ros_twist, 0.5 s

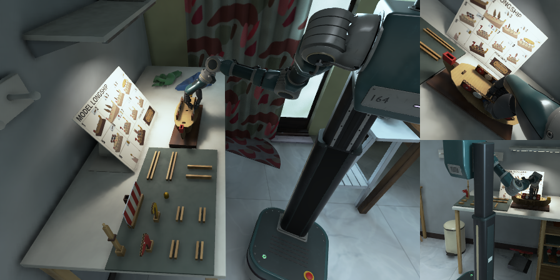R -128 -627 114, 3 6 -100, 44 -90 -4, 1, tips 17 42 123, 22 58 123, 4 57 121, -12 67 121, -28 69 109. Base. Camera 653 -196 695, -68 -30 -67, -41 91 1

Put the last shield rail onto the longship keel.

twist: {linear: {x: 0.000, y: 0.000, z: -0.002}, angular: {x: 0.00, y: -0.01, z: 0.00}}
gripper: {position: 0.000}
thumb: {thumb_x: -0.001, thumb_y: -0.010, thumb_z: 0.006}
index: {index_x: 0.001, index_y: 0.005, index_z: 0.002}
middle: {middle_x: 0.000, middle_y: 0.003, middle_z: 0.001}
ring: {ring_x: 0.000, ring_y: 0.000, ring_z: 0.000}
little: {little_x: 0.000, little_y: 0.000, little_z: 0.000}
cmd_vel: {linear: {x: 0.000, y: 0.000}, angular: {z: 0.000}}
